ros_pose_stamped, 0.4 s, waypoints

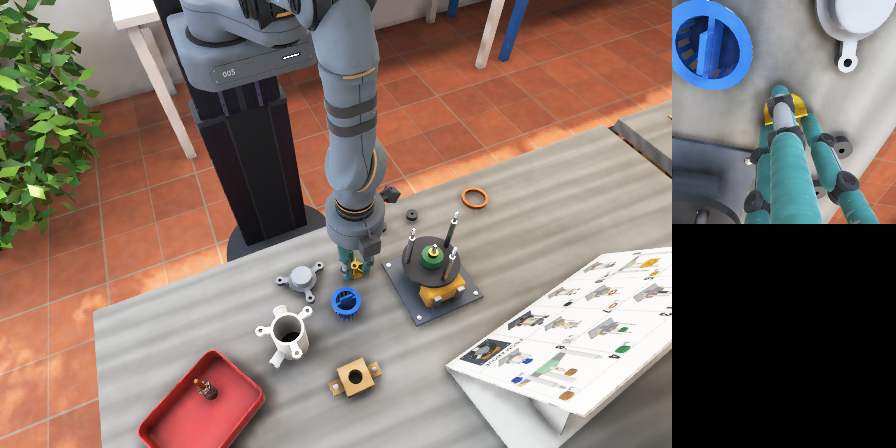R 520 81 858, 0 0 -100, -50 -86 0, 32. Base. Camera 894 -88 1581, -55 20 -81, 39 92 -4
pose: {position: {x: 0.5204, y: 0.0808, z: 0.8585}, orientation: {x: 0.965, y: -0.261, z: 0.000, w: 0.002}}
gripper: {position: 0.0323}
base: {forward: 0.0000, left: 0.0000, turn_left: 0.000}

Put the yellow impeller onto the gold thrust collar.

pose: {position: {x: 0.5204, y: 0.0808, z: 0.8583}, orientation: {x: 0.965, y: -0.262, z: 0.000, w: 0.002}}
gripper: {position: 0.0122}
base: {forward: 0.0000, left: -0.0001, turn_left: 0.000}
